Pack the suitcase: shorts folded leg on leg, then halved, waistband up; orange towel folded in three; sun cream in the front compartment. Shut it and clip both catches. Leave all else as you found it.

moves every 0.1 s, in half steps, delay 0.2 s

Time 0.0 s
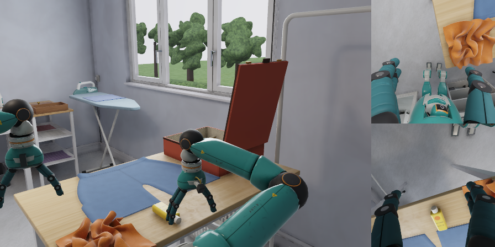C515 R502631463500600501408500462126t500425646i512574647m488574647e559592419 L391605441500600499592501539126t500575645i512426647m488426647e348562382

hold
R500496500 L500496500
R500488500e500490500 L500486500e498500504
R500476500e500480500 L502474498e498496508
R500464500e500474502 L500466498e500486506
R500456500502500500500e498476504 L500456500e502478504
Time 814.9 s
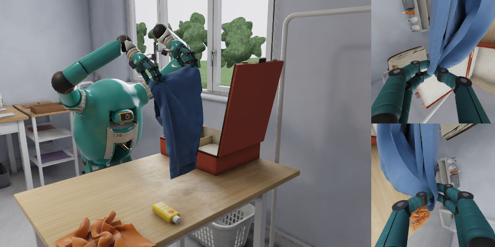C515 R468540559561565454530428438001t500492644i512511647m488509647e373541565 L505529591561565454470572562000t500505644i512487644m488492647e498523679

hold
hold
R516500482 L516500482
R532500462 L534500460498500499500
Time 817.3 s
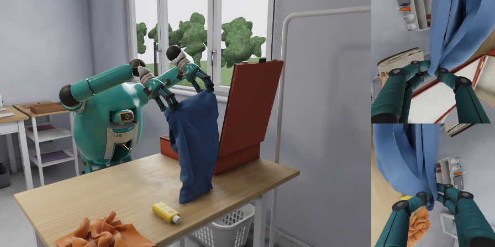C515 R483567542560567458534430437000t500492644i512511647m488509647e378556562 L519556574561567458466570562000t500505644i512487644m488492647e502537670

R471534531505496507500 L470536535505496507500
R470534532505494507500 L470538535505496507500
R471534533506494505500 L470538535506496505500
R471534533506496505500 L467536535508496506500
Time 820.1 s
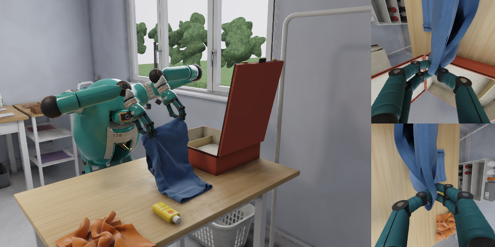C515 R456602574546586479559453434000t500492644i512510647m488508647e361566557 L489593610546586479441548565000t500505644i512487644m488492647e511544679

R471534531505496510500 L470538535507496511500
R473532532507494511500 L470536535507496511500
R474532530507494511500 L471536533505494510500
R476532532505496510500 L470536532505494510500
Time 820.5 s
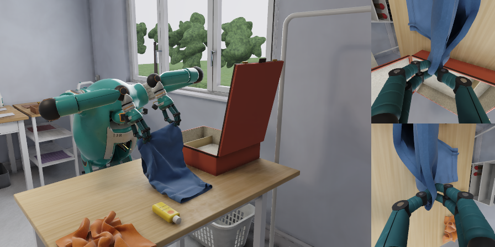C515 R449610582540591485565461435000t500492644i512510647m488508647e360568557 L481603619539591485435539565000t500505644i512488644m488492647e512547679

R473532532505496510500 L469538534507496511500
R474532530507494511500 L470538535507496511500
R474530530505494512500 L470536535507494511500
R474530530505496512500 L471536533505494512500
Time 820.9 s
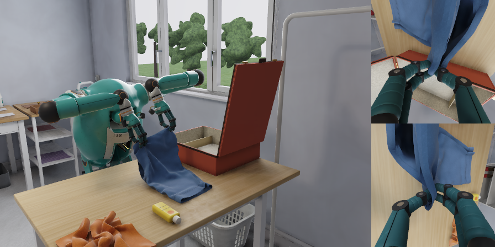C515 R443618589533594490570468436000t500492644i512510647m488508647e359571557 L474611627533594490430531564000t500505644i512488644m488492647e514551679

R474530530505496512500 L471538533504496511500e506516502
R475530529505494512500 L471538533504496511500e504516501
R478528526505494510500e504506501 L471532531504496511500
R481524523503496508500 L477528527505496510500
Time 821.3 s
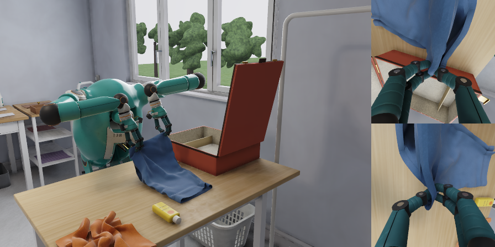C515 R437625595525597495575477438000t500492644i512510647m488508647e361574557 L468619634525597494425523562000t500505644i512488644m488492647e515555679

R486516517502498507500 L483522520505498507500
R490512512503498505500 L488516514503498505500
R495504506 L495506506
L499502502
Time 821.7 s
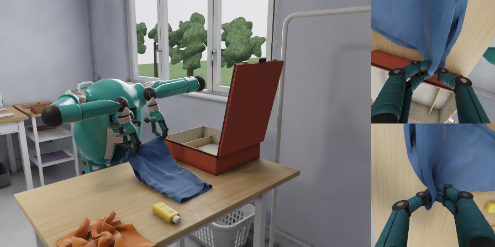C515 R434629599520598497577483439000t500492644i512510647m488508646e362575557 L463624639520598498423517561000t500505644i512488644m488492647e515558679

R500500500
hold
hold
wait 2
E500502
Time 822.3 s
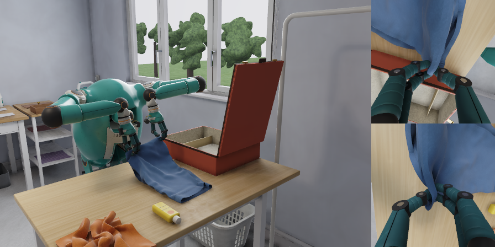C515 R434629600520598498577483439000t500492644i512510647m488508646e362575557 L463624639520598498422517561000t500505644i512488644m488492647e515558679

E500514
E500532
E500542
E500535
hold
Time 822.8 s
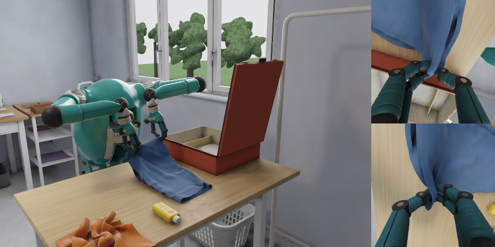C515 R434629599520598498577483439000t500492644i512510647m488508646e362575557 L463624639520598498422517561000t500505644i512488644m488492647e515558679

hold
hold
hold
hold
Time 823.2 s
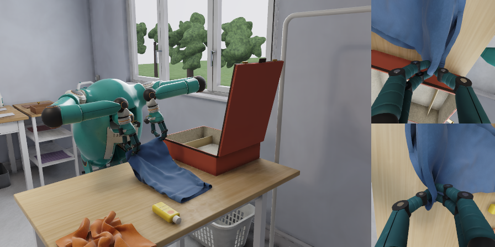C515 R434629599520598498577483439000t500492644i512510647m488508646e362575557 L463624639520598498422517561000t500505644i512488644m488492647e515558679

hold
R504494495 L507492495
R509488492500502500500 L513482490500502500500
R515480486500504500500 L520474483500504500500
R521476481500504500500 L527468478500504500500
R524478478500504500500 L532468475498504499500
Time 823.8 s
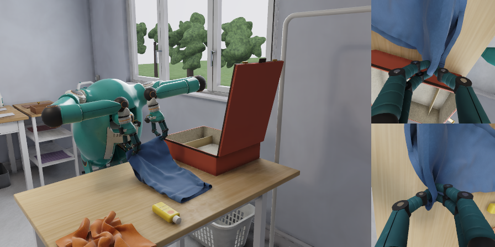C515 R435626598520598498576483438000t500492644i512510647m488508646e363574557 L466621637520598498423517562000t500505644i512488644m488492647e516557681

R524482478500504500500 L533472473498504499500
R525484480498504499500 L533476473500506500500
R527488478498506499500 L533480473498506499500
R529490475498506499500 L535484472498506499500
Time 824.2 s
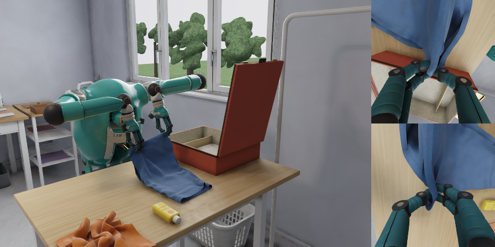C515 R441622593520598497574483436000t500492644i512510647m488508646e365572557 L473615631520598497426517565000t500505644i512488644m488492647e517554684

R531492473498506499500 L537484469500506497500
R532494475500508497500 L537486469500506497500
R533494473500508497500 L537488469498508496500
R533494473498506499500 L540488468498508496500
